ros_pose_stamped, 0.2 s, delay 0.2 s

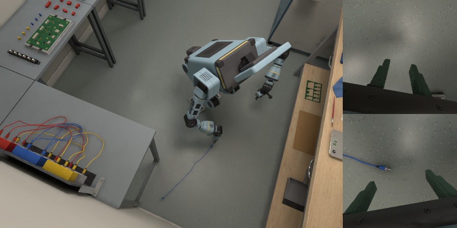R 405 -241 119, 1 0 -100, -70 71 0, 100. L 379 343 219, 0 0 -100, -18 -98 0, 40. Base. Camera 643 -936 2174, -31 23 -92, 61 79 0
right_pose: {position: {x: 0.4046, y: -0.2407, z: 0.1187}, orientation: {x: -0.380, y: 0.925, z: -0.001, w: 0.003}}
right_gripper: {position: 0.1001}
left_pose: {position: {x: 0.3788, y: 0.3434, z: 0.2191}, orientation: {x: 0.996, y: -0.089, z: -0.001, w: 0.000}}
left_gripper: {position: 0.0404}
base: {forward: 0.0000, left: 0.0000, turn_left: 0.000}

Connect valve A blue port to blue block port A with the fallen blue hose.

right_pose: {position: {x: 0.4052, y: -0.2465, z: 0.1093}, orientation: {x: -0.459, y: 0.888, z: -0.001, w: 0.003}}
right_gripper: {position: 0.0601}
